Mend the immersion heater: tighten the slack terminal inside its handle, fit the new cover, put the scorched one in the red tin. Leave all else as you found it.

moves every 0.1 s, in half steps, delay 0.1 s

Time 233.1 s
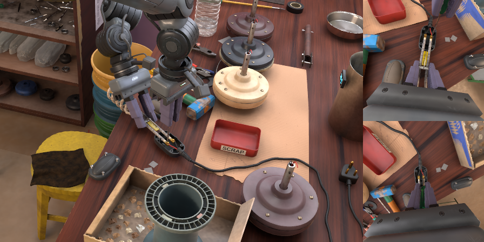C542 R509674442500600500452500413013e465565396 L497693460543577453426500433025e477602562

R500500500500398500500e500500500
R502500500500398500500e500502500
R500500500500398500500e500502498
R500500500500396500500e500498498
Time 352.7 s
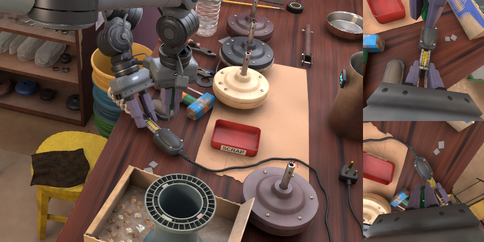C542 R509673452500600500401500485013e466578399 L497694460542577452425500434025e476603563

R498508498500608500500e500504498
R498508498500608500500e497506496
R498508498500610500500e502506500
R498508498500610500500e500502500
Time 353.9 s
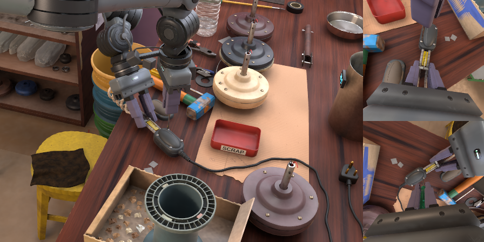C542 R509673452500600500467500594013e466578398 L497694460542577452425500434025e476603563

R500496502500416500500
R500498502500398500500
R500500500500394500500e499464510
R500500500500394500500
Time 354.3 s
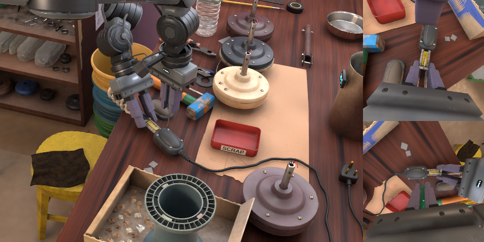C542 R509672452500600500418500558013e466575399 L497694460542577452425500434025e476603563

R500500500500394500500
R500500500500394500500
R500500498500394500500e499486504
R500500500500394500500e500496498
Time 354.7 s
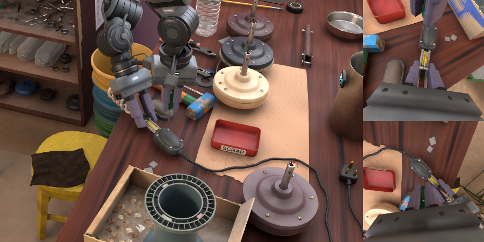C542 R509672452500600500402500479013e465568402 L497694460542577452425500434025e476603563

R500500500500396500500e500500500
R500500500500394500500e500500500
R500500498500394498500e500498498
R500500498500394500500e500496498
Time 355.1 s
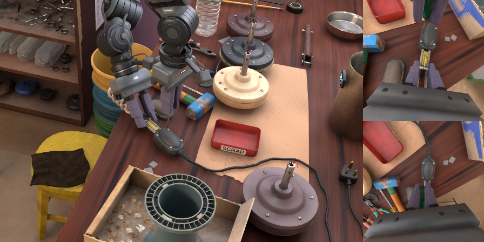C542 R509672452500600500457500410013e465567402 L497694460542577452425500434025e476603563

R500498500500394500500e500500500
R502498500500394500500e500502500
R500500498500394500500e500502500
R500500500500394500500e500498500
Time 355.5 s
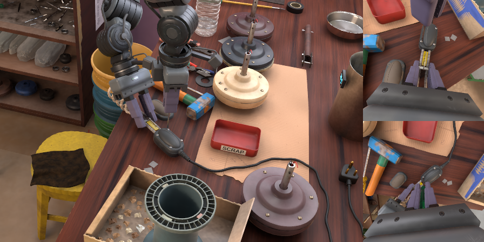C542 R509672451500600500527500404013e465567402 L497694460542577452425500434025e476603563

R500500500500394500500e500498500
R502500500500394500500e500500500
R502500500500394500500e500500500
R500500500500394500500e500498500
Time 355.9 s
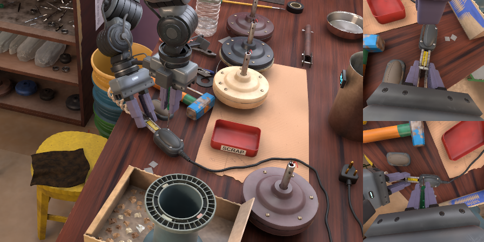C542 R509672452500600500593500463013e465567403 L497694460542577452425500434025e476603563

R500500500500394500500e500500500
R500500500500394500500e500502500
R500502500500402500500e500500500
R500506500500440500500
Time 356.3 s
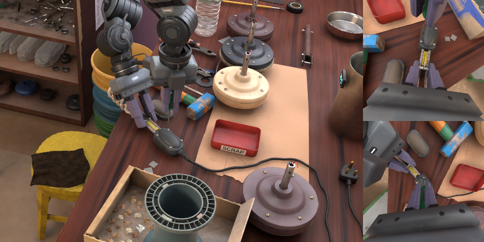C542 R509672452500600500592500540013e465567403 L497694460542577452425500434025e476603563

R500510500500486500500e502516498
R502508500500542500500
R500508500500586500500
R498508498500604500500
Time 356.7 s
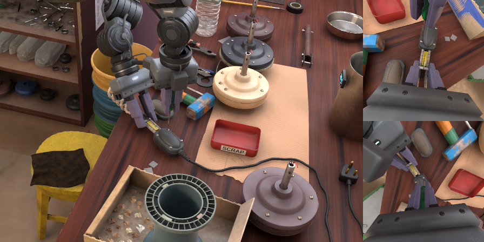C542 R509673452500600499599500517013e466571401 L497694460542577452425500434025e476603563

R498508498500608500500
R498508498502610500500e501528490
R498508498500610500500e501526490 Le500498500
R498508500500608500500e499520496
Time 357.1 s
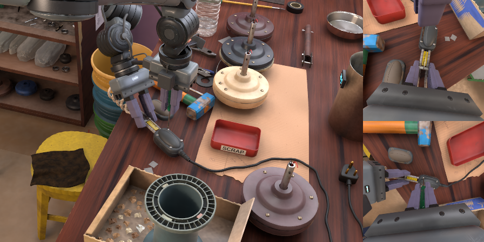C542 R509673452500600500586500448013e466575399 L497694460542577452425500434025e476602563

R498508500500608500500e502516498
R498508500500610500500e498508498
R498508500500610500500e500504498 Le500502498
R498508500500608500500e500506500
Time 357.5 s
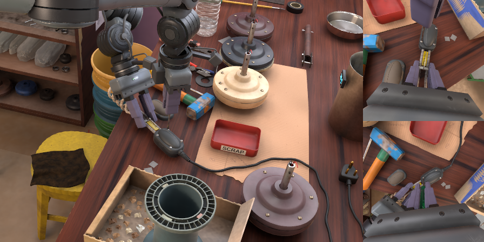C542 R509673452500600500510500401013e466578399 L497694460542577452425500434025e476604563

R498508500500608500500e500506500
R498508500500608500500e500502500
R498508500500608500500e500502500
R498508500500608500500e500504500
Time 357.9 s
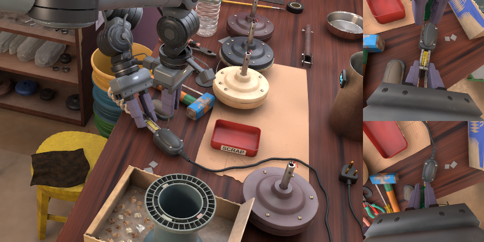C542 R509673452500600500435500424013e466577399 L497694460542577452425500434025e476603563

R498508500500608500500e500502500
R498508500500608500500e498508498
R498508500500608500500e500506500
R500508498500608500500e500510498
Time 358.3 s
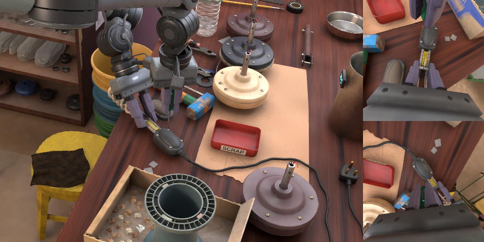C542 R509673452500600500400500496013e466578399 L497694460542577452425500434025e476603563

R500508498500608500500e500512498
R498508498500610500500e500500500
R498508498500610500500e500500500
R498508498500608500500e502506500
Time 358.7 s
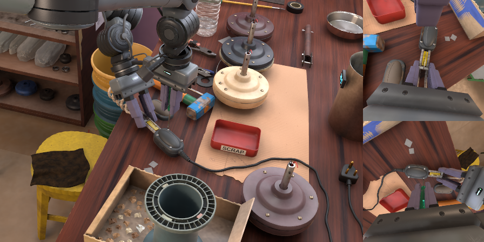C542 R510673452500600500422500563013e466578399 L497694460542577452425500434025e476603563

R498508498500600500500e502500502
R498508498500562500500e502500502
R498508498500522500500e500500500
Re500502500
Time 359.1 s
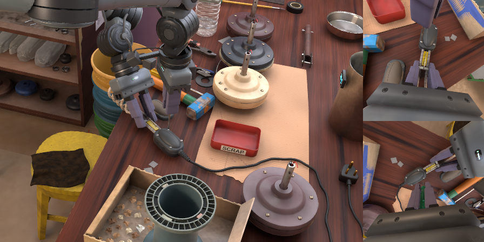C542 R510673452500600500469500595013e466577399 L497694460542577452425500434025e476603563

hold
R498506498
R498500498
R498496498500494500500
R500494500500458500500
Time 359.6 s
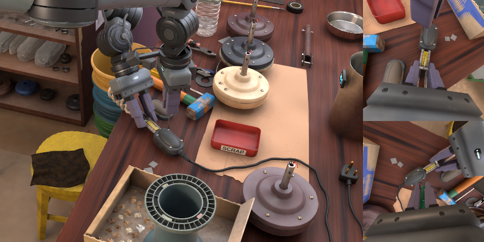C542 R509673452501600500469500595013e466577398 L497694460542577452425500434025e476603563

R502496502500420500500
R500498500500404500500
R500500500500402500500e498466514
R500500500500400500500
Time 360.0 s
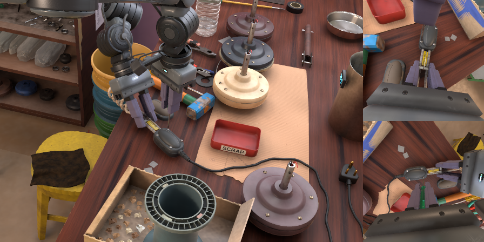C542 R509672452500600500426500568013e466573399 L497694460542577452425500434025e476603563

R500500500500400500500
R500500498500400500500e499488506
R500498500500400500500e499494506
R500500500500400500500e499496504
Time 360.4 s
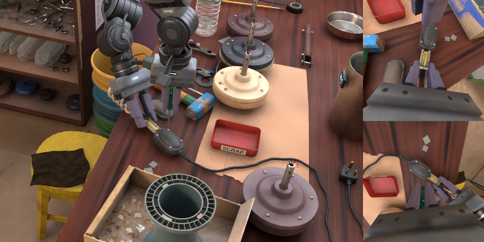C542 R509672452500600500401500488013e465567402 L497694460542577452425500434025e476603563

R498500500500400500500e500500500
R500500500500400498500e501506496
R502500500500400498500e500502500
R500502500500400500500e500500500
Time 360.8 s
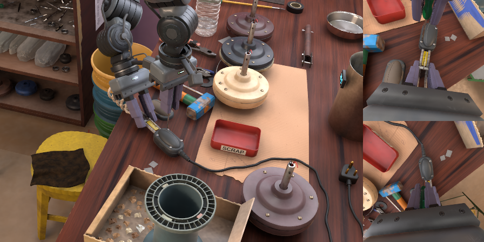C542 R509672452500600500438500422013e465567402 L497694460542577452425500434025e476603563

R498500500500400500500e500500500
R500498500500400500500e500500500
R500500498500400500500
R502500500500400500500e499492506
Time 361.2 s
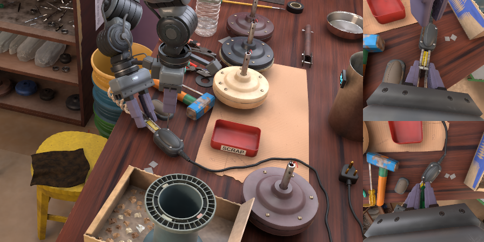C542 R509672452500600500510500400013e465566403 L497694460542577452425500434025e476603563

R502500500500408500500e501510496
R500506500500444500500
R500512498500488500500
R500510500500538500500
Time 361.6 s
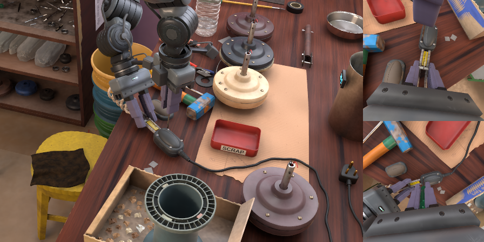C542 R509673452500600500558500419013e465568402 L497694460542577452425500434025e476603563

R500508500500580500500
R498508500500600500500
R498508500500604500500
R498508500502602500500e500524488
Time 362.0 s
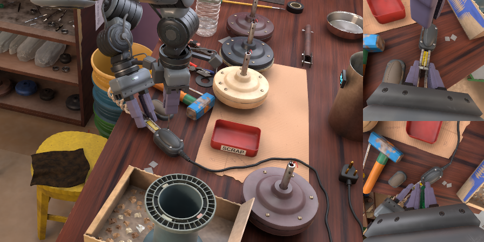C542 R509673452500600500504500400013e466574400 L497694460542577452425500434025e476603563

R498508500502602500500
R498508500500604500500
R500508500500604500500e500518498
R500508498502602500500e501508496
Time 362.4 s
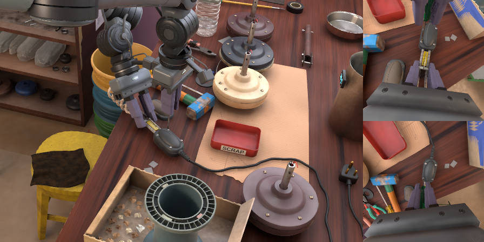C542 R509673452500600500433500426013e466578399 L497694460542577452425500434025e476603563

R500508498502602500500e501506496
R500508500500604500500e503504504
R498506500500604502500e500510500
R498506498500604500500e502504500
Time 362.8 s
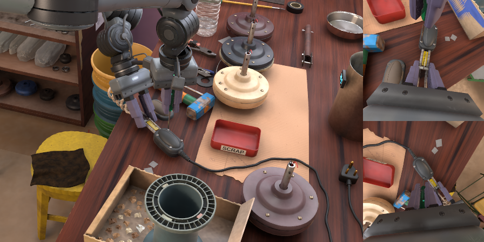C542 R510673452500600500400500492013e466579398 L497694460542577452425500434025e476603563

R500508498500604500500e500500502
R500508498500604500500e502506502
R498508498500604500500e502502502
R498506498500602502500e500504502
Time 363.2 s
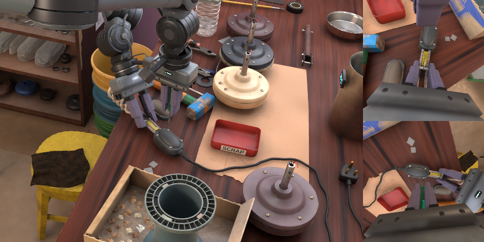C542 R510673452501600500424501565013e466578399 L497694460542577452425500434025e476603563

R498508498500596502500e500506502
R498508498500560500500e500502500
R498506498500522500500
hold
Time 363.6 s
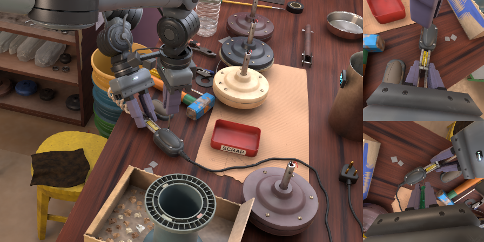C542 R510673452501600500468500595013e466578399 L497694460542577452425500434025e476603563

hold
R498500498
R498492498500496500500
R500488500500458500500
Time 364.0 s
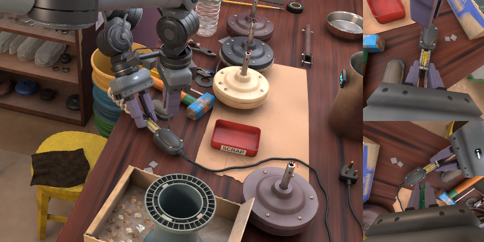C542 R509673452500600500468500595013e466577398 L497694460542577452425500434025e476603563

R500488500500418500500
R500490500500400500500
R504490497500396500500e498460512
R503494496500396500500
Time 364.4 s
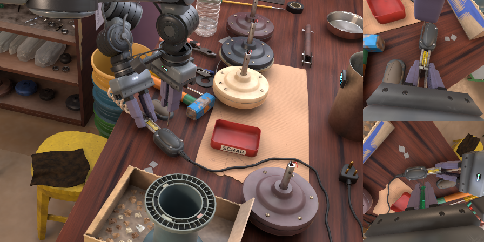C542 R509671452500600500425500566013e466573399 L497694460542577452425500434025e476603563

R505496493500396500500
R507498491500396500500
R509498491500396500500e498488502
R511500489500396500500e500498498
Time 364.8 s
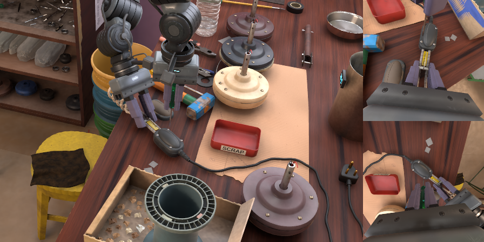C542 R510670450500600500400500492013e465566401 L497694460542577452425500434025e476603563

R510500487500396500500e500498498
R512500486500396498500e500498498
R512500484500396498500e501506492
R512500486500396500500e501506494
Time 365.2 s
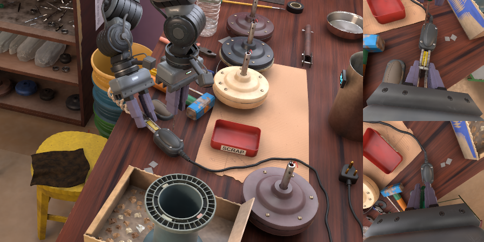C542 R513670447500600500444500417013e465565400 L497694460542577452425500434025e476603563

R512500486500396500500e500498500
R510500487500396500500e500498498
R510500487500396500500e501506492
R511500489500396500500e501508494
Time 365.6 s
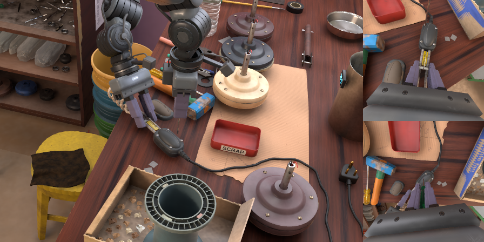C542 R515670444500600500521500402013e465566400 L497694460542577452425500434025e476603563

R509500491500396500500e500502500
R505502495500396500500e500500500
R503504496500394500500e500502502
R504504497500394500500e500504502
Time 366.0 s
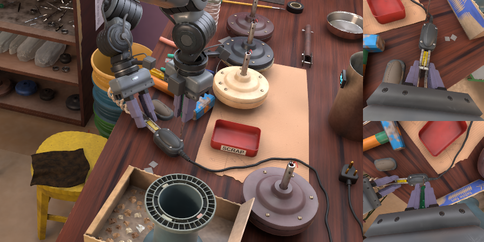C542 R517670442500600500579500439013e465566400 L497694460542577452425500434025e476603563

R502504498500396500500e500504500
R500504500500396500500e501506496
R500504500500404500500
R502504500500440500500
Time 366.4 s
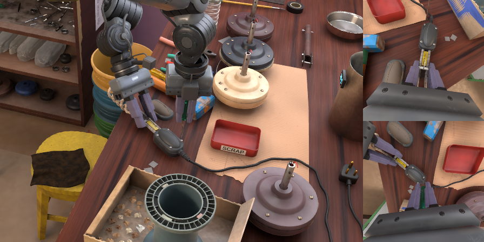C542 R517671442500600500597500524013e465567400 L497694460542577452425500434025e476603563

R500502500
hold
hold
R500500500500500500500
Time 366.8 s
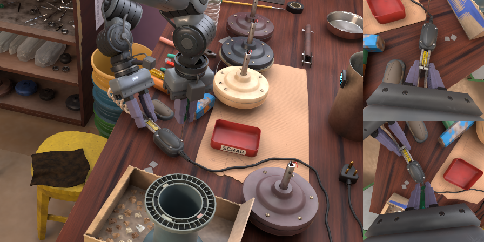C542 R517671442500600500591500541013e465566400 L497694460542577452425500434025e476603563

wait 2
R502506500
R502512498500508500500
R500508498500546500500
R500506500500586500500
R498506500500602500500
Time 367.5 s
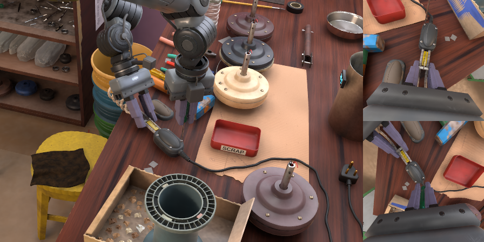C542 R518672442500600500598500518013e466570399 L497694460542577452425500434025e476603563

R498506500500606500500
R496506501500608500500
R498506500500608500500
R498508498500606502500
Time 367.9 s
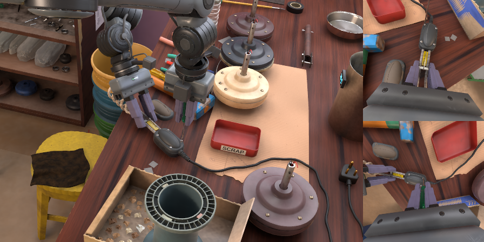C542 R518672442500600500581500441013e466576397 L497694460542577452425500434025e476603563

R498508500500606502500e499520496
R496506501500608500500e500506498 Le500502500
R496506501500608500500e500500498
R498508500500608500500
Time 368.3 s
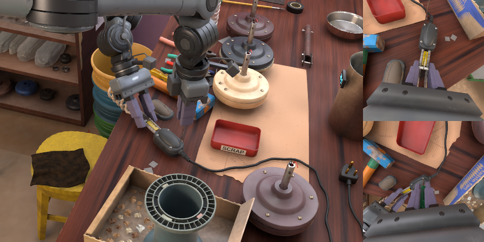C542 R517672442500600500512500401013e466578396 L497694460542577452425500434025e476603563

R500506500500608500500e502508500
R500506500500608498500e500500498
R500508500500606498500e500500498
R500506500500606500500e500504500
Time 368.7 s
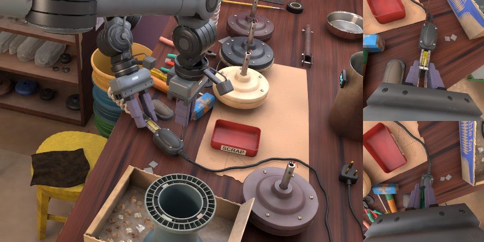C542 R517672442500600500444500417013e466578396 L497694460542577452425500434025e476603563

R500506500500608500500e502504502
R500506500500608500500e500502500
R500506500500606500500e502508500
R500506500500606498500e502504498
